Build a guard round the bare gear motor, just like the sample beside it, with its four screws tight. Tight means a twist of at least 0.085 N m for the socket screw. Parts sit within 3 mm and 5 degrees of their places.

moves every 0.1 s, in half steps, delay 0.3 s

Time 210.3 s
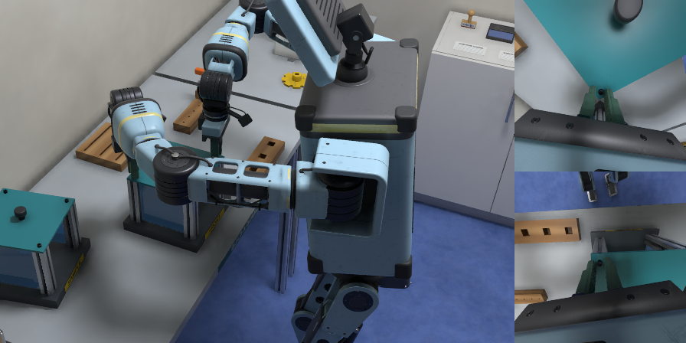C539 R479790626501600501500501400017e502719698 L427789606499600499556500417017e462736537

R500500500500392500500e501504502 L500500500501392502500e500500500
R500500500500410500500 L500500500501410502500
R499498498500436500500 L500500500500436500500
R500500500499466498500 L502502499500466500500
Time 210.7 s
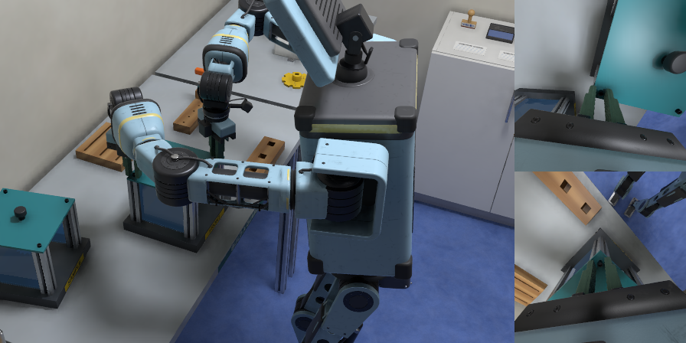C539 R479790627500600501574500432017e501720698 L427790606499600499599500485017e462736537

R500500500 L500500500
hold
hold
R500500500500522500483 L500500500500524500483
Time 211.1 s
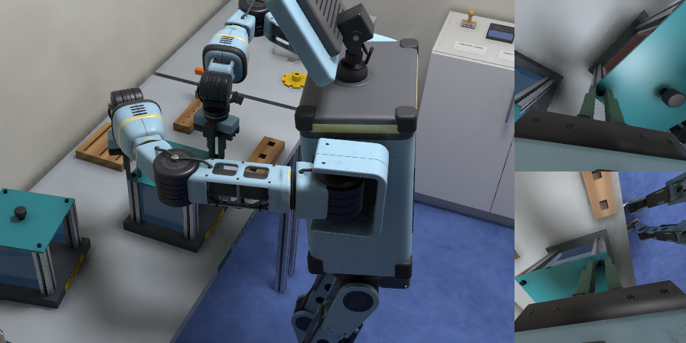C539 R478790627501600501590500457017e502720698 L427789605499600499599501516017e462736536

R500500500500550500500e500492500 L500500500499550498500
R500500500501578502500 L500500500499578498500
R500500500501600502500 L500500500500600500500e500494500
R500500500500610500500 L500500500500610500500
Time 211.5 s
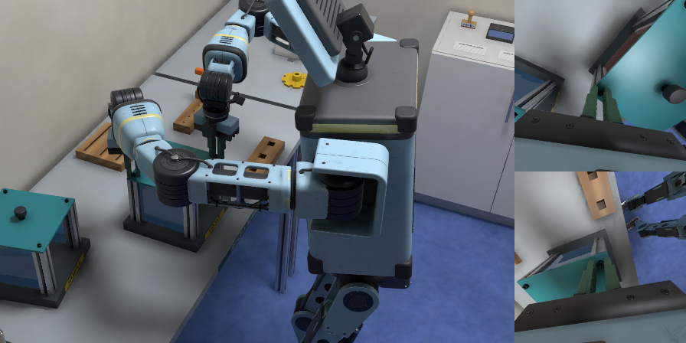C539 R479790626501600500582500442009e502720698 L427789605499600499600501497009e462736537

R500500500500612500500e502492499 L500500500500612500500
R500500500500612500500 L500500500499612498500
R500500500500612500500 L500500500499612498500
R500500500500612500500e499490498 L500500500500612500500e498496501
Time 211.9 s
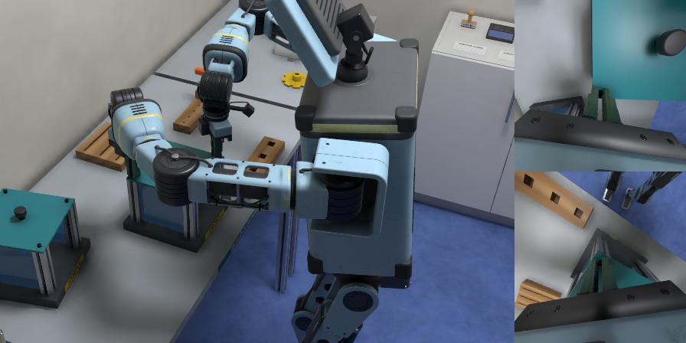C539 R478790626500600500517500401009e502719698 L427789606499600499569500428009e462736536

R500500500500612500500 L500500500500612500500
R500502500500612500500 L500500500500612500500
R500502500500612500500e499490496 L500500500500612500500e500496503
R500502500500612500500 L500500500500612500500
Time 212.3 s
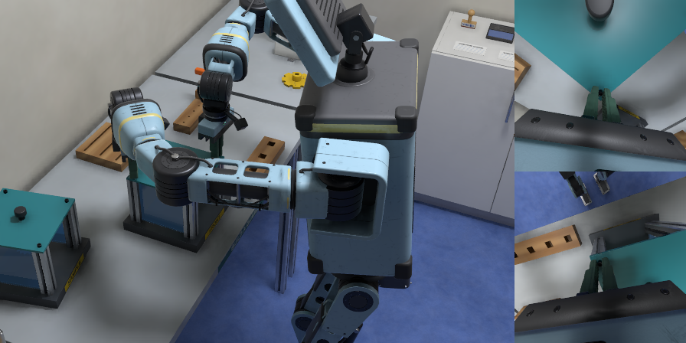C539 R478790627500600500439500421009e502717697 L427789605499600500493500400009e462735536

R499502498500612500500 L500502500500612500500
R499502498500612500500e499490496 L498502501498612501500
R500502500500612500500 L498500501498612501500
R500502500500612500500 L500502500500612500500e498494501
